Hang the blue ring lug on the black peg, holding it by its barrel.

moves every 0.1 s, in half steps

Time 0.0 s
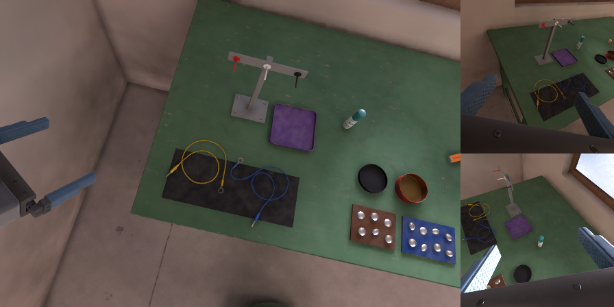C572 R648593301443559557555477580110e749652219 L449618286562551560569502427110e416687174

R503498497 L503496497
L514502501
L535512509498498501500
L560526515493498502500
L581536520491498502500
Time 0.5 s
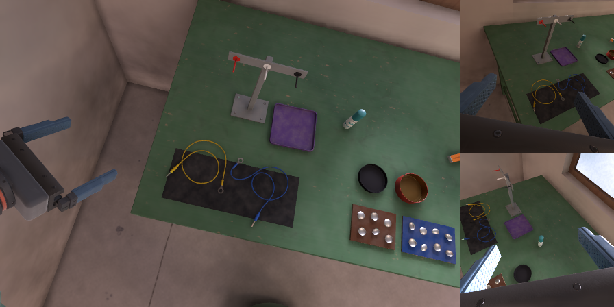C572 R648593301443560557555477580110e749652219 L458622289561553559569501428110e416687174

L593546523491496502500
L595554524491496502486
L592558521493498502500
L590562519493498502486
L589566516494498500500
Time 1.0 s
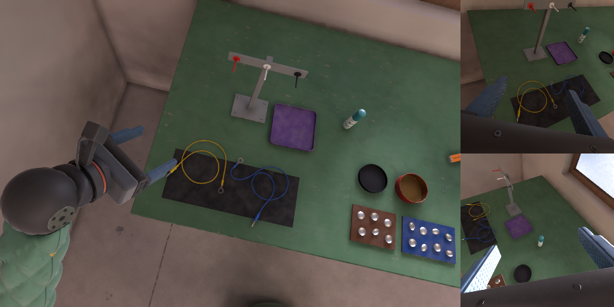C572 R648593301443560557555477580110e749652220 L482638295558559556572497430082e416687174

L587568514494498500486
L584572511496498501500e511516513
L580576510498498501486e515524514
L578582509498498501500e517528515
L574582508498498501484
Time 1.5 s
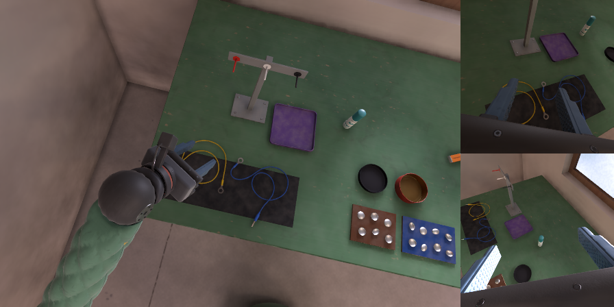C572 R648593301443560557555477580110e749652220 L504660299556562555573495432044e419691176

L570586507
L564588508502500500495
L560590509
L554590507504502501500
L547590510506502501500e539562500
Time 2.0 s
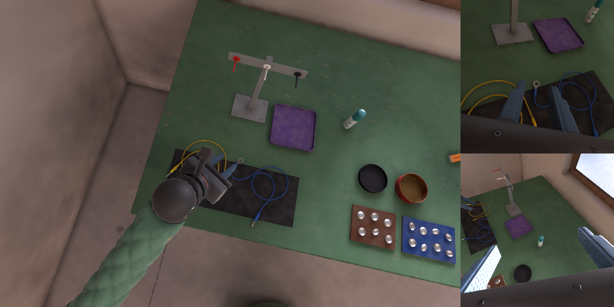C572 R648593301443560557555477580110e749652220 L519682301555562556573496432032e425703176

L537582509508502500500
L527566509506502500500
L517544506506500501500
L507522504504500501500
hold
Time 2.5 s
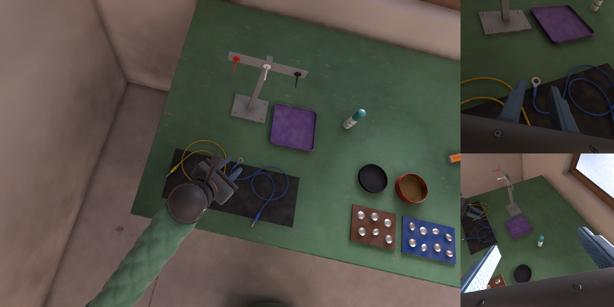C572 R648593301443560557555477580110e749652220 L525699304556559558572500431032e431713173

L500498498
hold
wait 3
L501494496
hold
L503494497
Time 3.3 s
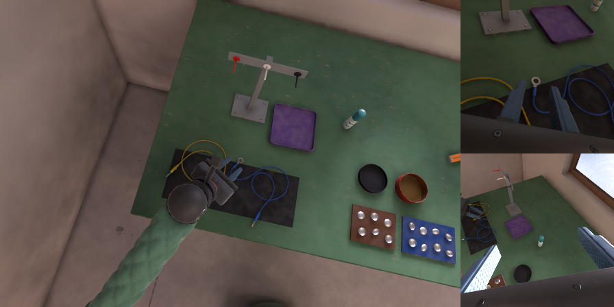C572 R648593301443560557555477580110e749652220 L525698303556559558572500431032e431713173

hold
L500496498
L502498500500500500486
L509510506
L516520512500500500489
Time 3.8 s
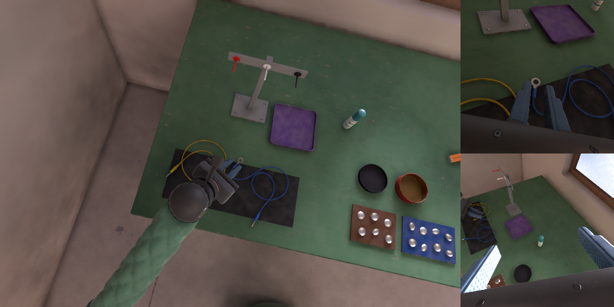C572 R648593301443560557555477580110e749652220 L526699304556559558572500431018e432713174

L516524512
L510522509
R501496496 L505520503
L502516500
L500506498
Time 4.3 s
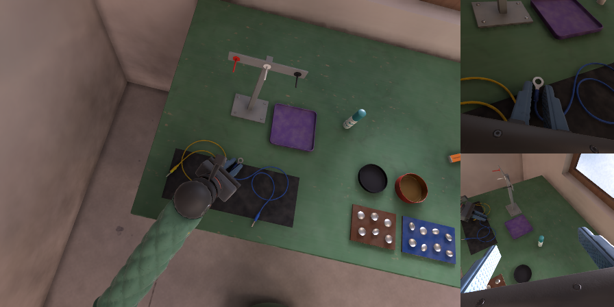C572 R648593301443560557555477580110e749652220 L528706307556559558572500430016e434717174

hold
L502500499500500500484
hold
hold
hold
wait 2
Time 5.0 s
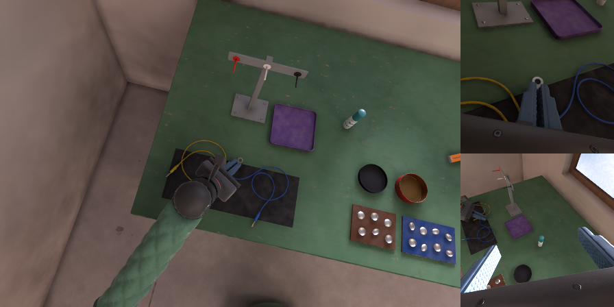C572 R648593301443560557555477580110e749652220 L528706307556559558572500431005e434717174

L503476497503502503500
L503450497511504505500
L504416499520508509500
L506398500528512513500
L510390502532514514500
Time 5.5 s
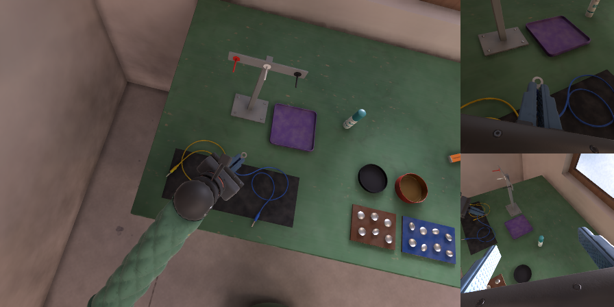C572 R648593301443560557555477580110e749652220 L529691307556554563567514428005e431711178

L514400503534514513500
L517408506534514513500e504488534
L516412508534514513500e507488537
L520422509532514512500e507488537
L522428510533516515500e507488537
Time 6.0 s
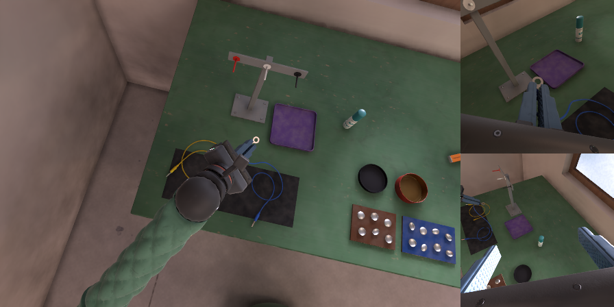C572 R648593301443560557555477580110e749652220 L533667309559541570554544428005e430705186

L524434512533516515500
L523440514532516512500
L523448516532516512500
L523456516532516514500
L524460518532518514500
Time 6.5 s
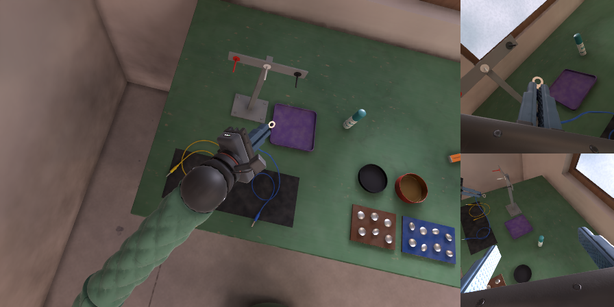C572 R648593301443560557555477580110e749652220 L539653314565527571537570439005e432702194

L524464520532518512500
L522470520532518512500
L523474522533518515500
L521480524532518514500
L521484524530518514500
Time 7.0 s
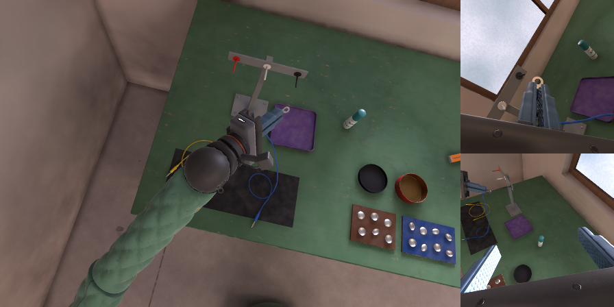C572 R648593301443560557555477580110e749652220 L545646321574516565517589458005e435700201

L518488525530518514500
L516492527532518514500
L514496526530518512500
L512498526528518511500
L509500523520514509500
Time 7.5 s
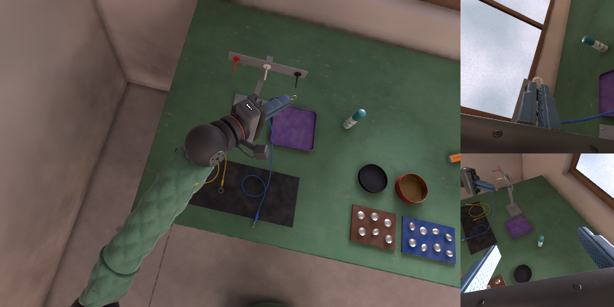C572 R648593301443560557555477580110e749652220 L549645328582509556503598480005e442704208

L506500518515508508500
L504500507507504504500
hold
hold
L503494503
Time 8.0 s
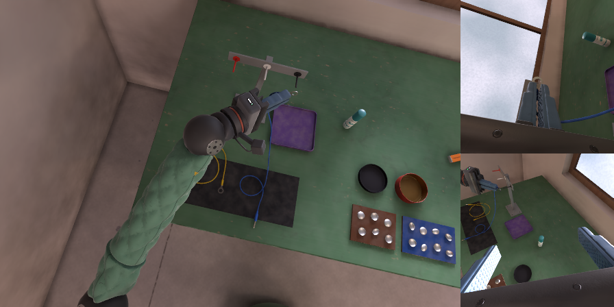C572 R648593301443560557555477580110e749651220 L549646331585507552498599489005e445705210

L507492512
L508494518
L505496520
L506498518
L506498518
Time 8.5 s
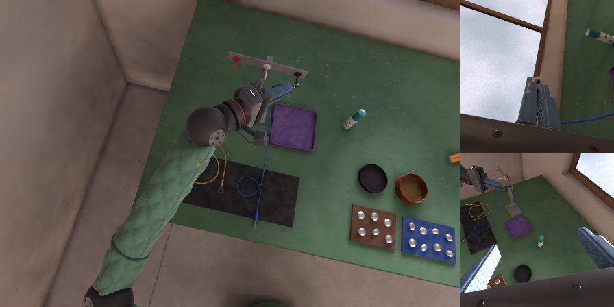C572 R648593301443560557555477580110e749652220 L551645336585507552498599489005e448705214

L505498520
L507500520
L507502520
L505502520
L504498509
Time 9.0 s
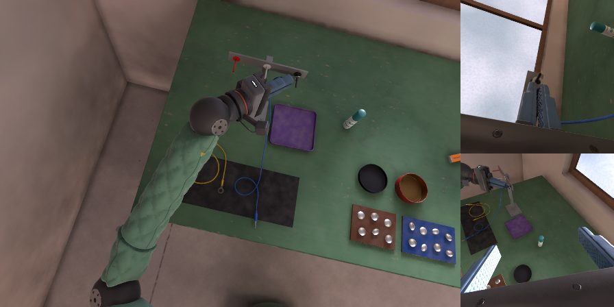C572 R648593301443560557555477580110e749651220 L552646342585507552498599489005e452706219

hold
hold
L500496498500500500535
hold
L502498499
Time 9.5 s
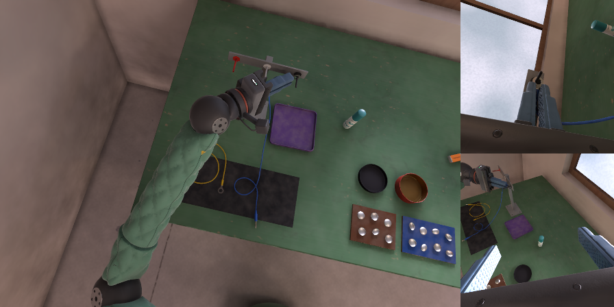C572 R648593301443559557555477580110e749651220 L552647343585507552498599489006e452705219

hold
hold
hold
L501494494
L495494478
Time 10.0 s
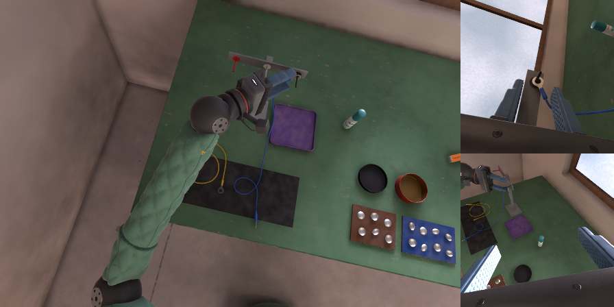C572 R648593301443560557555477580110e749651220 L552647343585507552498599489040e452705219

L486492457
L467488434
L451488417
L444488420e453498434
R502498499 L447490431e461500441
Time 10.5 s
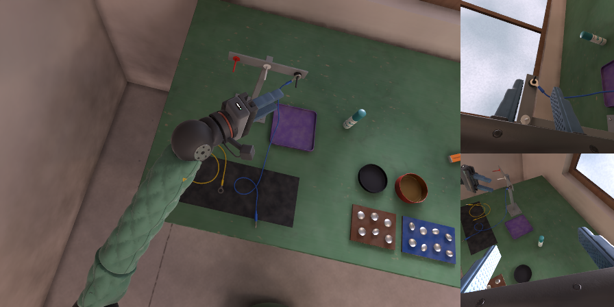C572 R648593301443559557555477580110e749651220 L542645326585507552498599489040e439704204

L459492449e474500456
L473494468e486502474
L488496483e498504491
R503498497 L496496493e503504503
Le506504508
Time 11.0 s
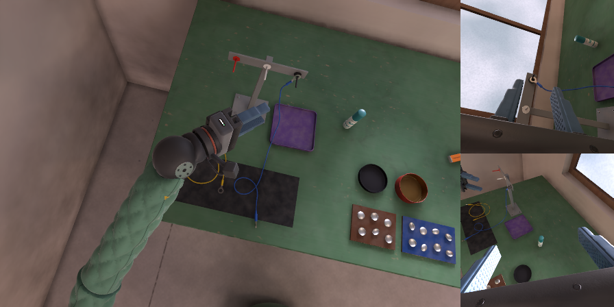C572 R648593301443560557555477580110e749652220 L535644319585507552498599489040e433703196

hold
hold
hold
hold
R503496497
